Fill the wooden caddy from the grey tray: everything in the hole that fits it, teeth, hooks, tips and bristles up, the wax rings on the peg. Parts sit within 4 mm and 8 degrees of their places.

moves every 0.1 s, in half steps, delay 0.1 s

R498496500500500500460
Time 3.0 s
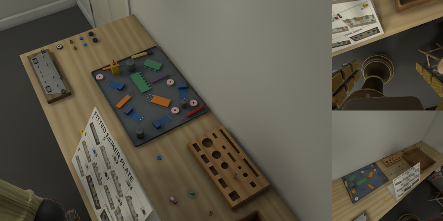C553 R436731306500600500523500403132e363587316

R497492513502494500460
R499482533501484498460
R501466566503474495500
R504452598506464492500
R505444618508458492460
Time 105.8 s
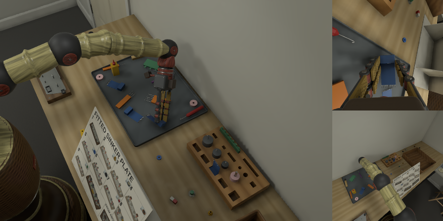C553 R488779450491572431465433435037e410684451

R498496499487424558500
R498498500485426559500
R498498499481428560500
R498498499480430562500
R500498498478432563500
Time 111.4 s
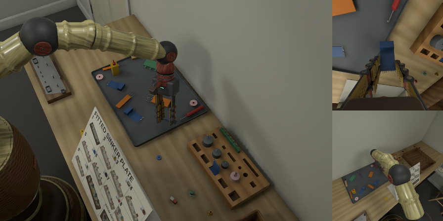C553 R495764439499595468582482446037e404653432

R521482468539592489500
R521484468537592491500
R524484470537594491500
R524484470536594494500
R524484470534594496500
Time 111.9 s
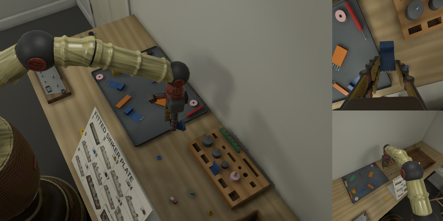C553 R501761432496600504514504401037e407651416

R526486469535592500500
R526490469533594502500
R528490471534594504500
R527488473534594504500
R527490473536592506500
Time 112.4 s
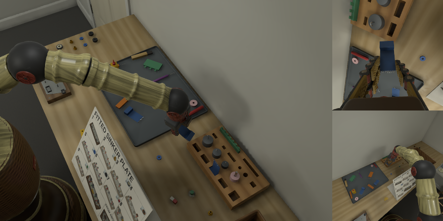C553 R509759424510594532438531427037e406648402

R527492473537592508500
R529494475537592510500
R529498477540590511500
R530498481540590511500
R529500483542590513500
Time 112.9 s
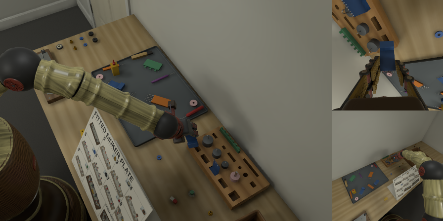C553 R517758418533583545406534506037e403646394

R528502487542588513500
R529506491544586512500
R526512498542582513500
R519510502535566510500
R511506504524546507500
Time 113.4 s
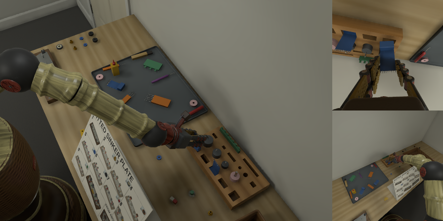C553 R525761416556572540436507577037e402646393

R502500501513524501500
hold
hold
R499496502500500500500
hold
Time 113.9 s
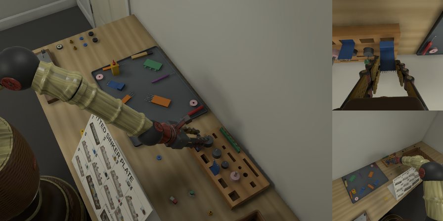C553 R526761416561570537449500586037e401646395

hold
hold
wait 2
R497496503
hold
R497496503
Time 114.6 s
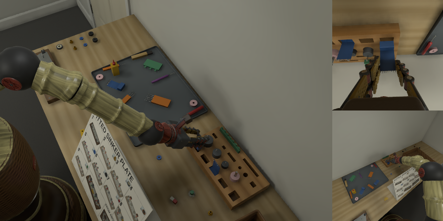C553 R526761416561570537449499586037e402646395

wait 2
R496500501
R494504499501500498500
R494512499
R496514499501500498500
R498512500
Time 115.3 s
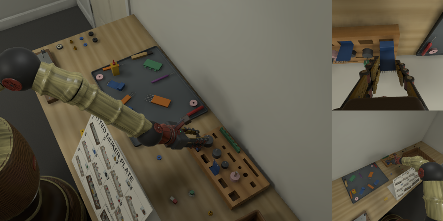C553 R525763416562569538449499586037e402647395

R498508500
R496504501
hold
hold
hold
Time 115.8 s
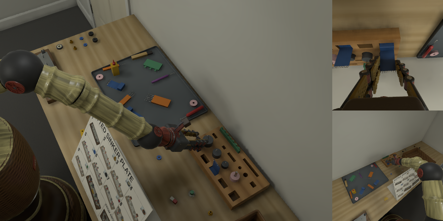C553 R525766416562569538448499586037e403649395

R498506500
R498518500
R496522501
R496514501500500498510
R496504501500500498509
hold
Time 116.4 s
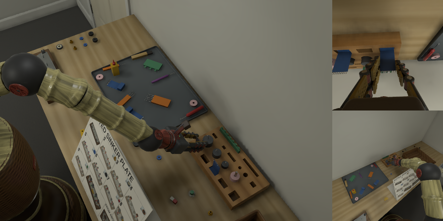C553 R525770416562569538448499586037e404651395

hold
hold
hold
hold
hold
R498482500
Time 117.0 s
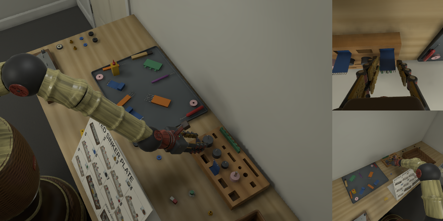C553 R525770416562569538448500586046e404652395

R496462501
R493432504
R484416512500500502489
R466416531500498502500
R442440552501494504500
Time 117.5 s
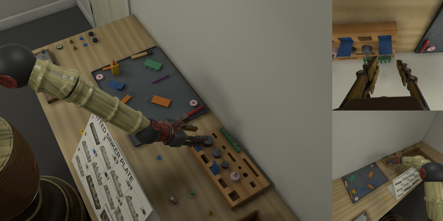C553 R524757418562569538449499586046e400644395

R421472574505484511500
R407496587506474519500
R401512593507464529500
R398518592504462534500
R398520590499462539500
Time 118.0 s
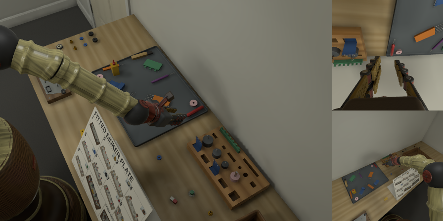C553 R503753437543575550434488574035e392634401

R396524590491466541500
R397526588483468541500
R397528588474472539500
R399532585465476537500
R401534585458480532500
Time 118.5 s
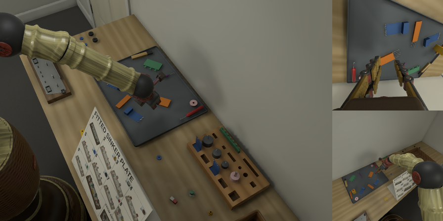C553 R477760460502589545424473558035e393634412

R402540582453484525500
R408544579446488517500
R419550568443492509500
R433552555445496501500
R457544535456498496500
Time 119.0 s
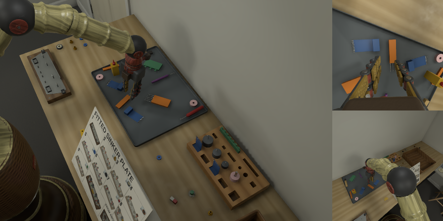C553 R454772479484599501421487560035e391639437

R475530516470498495500
R491512504
hold
R498498499500500500500
R498498499
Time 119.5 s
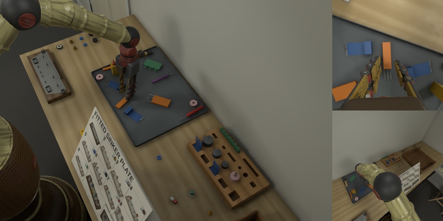C553 R450778483487598483421500561035e389645449

hold
hold
hold
R499496494
R499498494
hold
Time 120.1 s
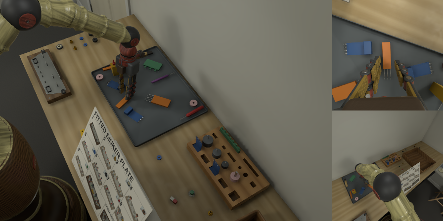C553 R450778483486598483421500561035e389645449

hold
R500496498
hold
R499500496
R499510496
R497518497
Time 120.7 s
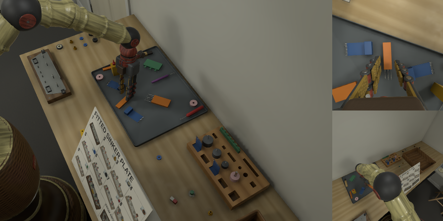C553 R450779483486598483421500561035e389646449

R498522499
R498520499
R500516498
R500508498
hold
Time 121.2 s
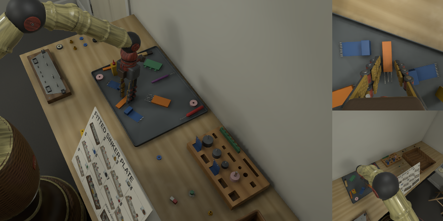C553 R450784483486597482421500561035e391649450

hold
R497498497500500500477
hold
hold
hold
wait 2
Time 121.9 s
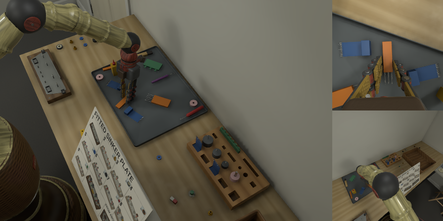C553 R450785482487598482421500561025e391649450

hold
hold
hold
hold
R498488499500494500500
R497480497499484502500
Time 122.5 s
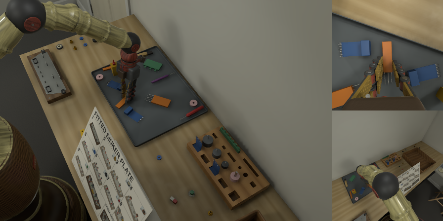C553 R450785483486597482421500561023e391649450

R494472493496462507500
R491472490493440514500
R491472488490422519500
R493476487489414523500
R495478487487412526500
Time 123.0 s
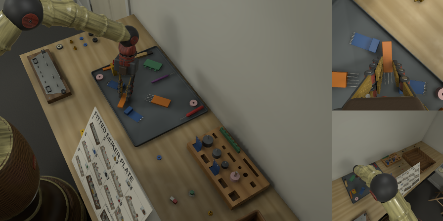C553 R449779481488595471402493518023e389648452

R498480484486412528500
R503480485483414533500
R507480484481414535500
R511482487482416537500
R514484489480416539500
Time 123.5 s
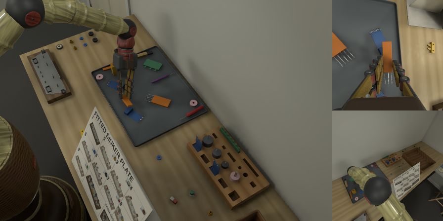C553 R450774478493587450422464448023e388651458

R518486488479418542500
R520488489477420544500
R522490491474424547500
R525490492473426550500
R525492494469428552500
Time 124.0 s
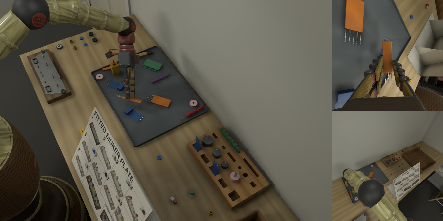C553 R455772476503574432491433426023e388658465

R526492496468430555500
R526494496466432555500
R528496496464436558500
R528498498460438559500
R529498499457442561500
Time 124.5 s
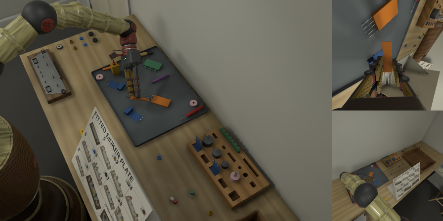C553 R462771475516556418563431465023e390669472

R529498501455446564500
R531500501453450564500
R531502501451454563500
R529502501451460561500
R521500501460470548500
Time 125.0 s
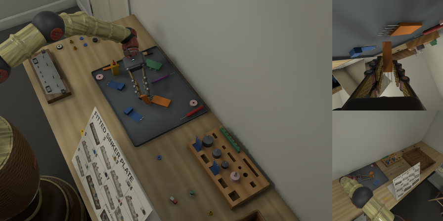C553 R471772476529532410594475522023e391684478

R515498501473480533500
R506496499485488516500
R501496498495496505500
hold
hold
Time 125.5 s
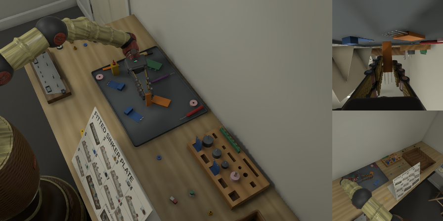C553 R473772477535523409593500536023e391691480

R497506497
R497512497
R497514497
R499508496500500500516
R499504496
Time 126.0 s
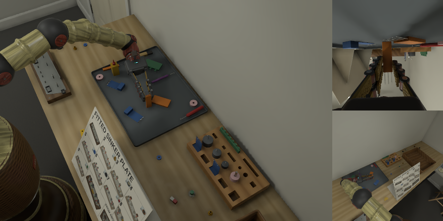C553 R473775477535523409593500536023e392693480

hold
hold
hold
hold
R497494497502500501500
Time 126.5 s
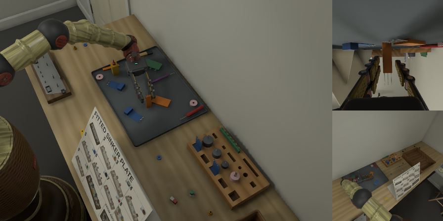C553 R474776477535523409593500536039e392694480

R497492497511500504500
R499488496525500509500
R499484496540500513500
R499484494552500519500
R498486492556500522500
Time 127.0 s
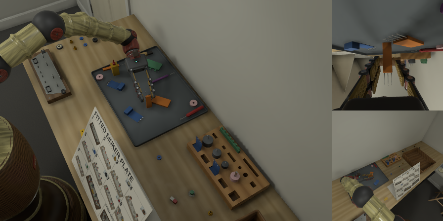C553 R474775476533542416593500536039e391683477

R500486492558502521500
R501488494558502521500
R503486493558502521500
R500488492559500523500
R500488492559500523500
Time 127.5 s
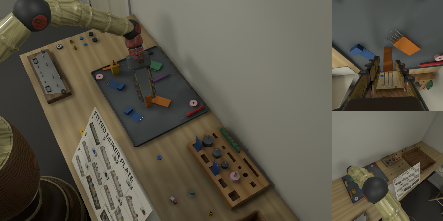C553 R474772475520583447593500536039e391656460

R500488492561500523500
R502490491561502523500
R502490489558500521500
R502492489558500521500
R500492492558500521500
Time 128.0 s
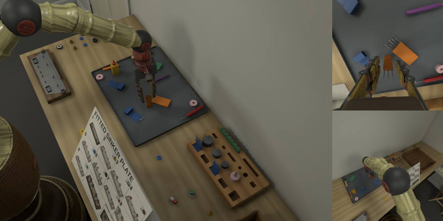C553 R475770473503600495593499536039e393643440

R502494491556500522500
R502496491547500518500
R501496494536500514473
R497498497520500508500
hold
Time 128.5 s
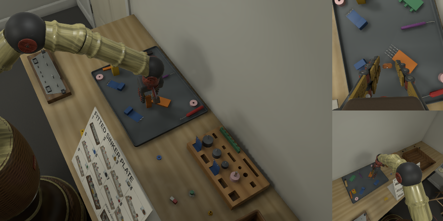C553 R476770472488593534594499535039e400644425

hold
R498496499
hold
hold
hold
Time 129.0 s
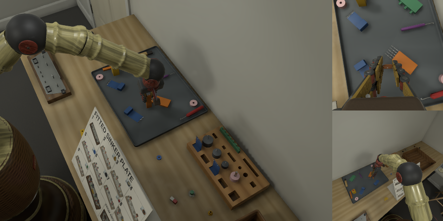C553 R476770472488593535594499535023e400645424

hold
hold
R501486496500506500500
R506472492498514500500
R526456481496536501500
R546446469492558502500
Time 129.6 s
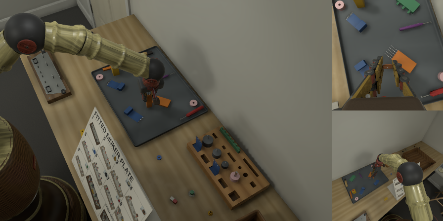C553 R476768471489593535595499530023e399643424

R571442453492576500500
R587446441494586499500
R600454434496590499500
R603458433499592496500
R605462432501590494500
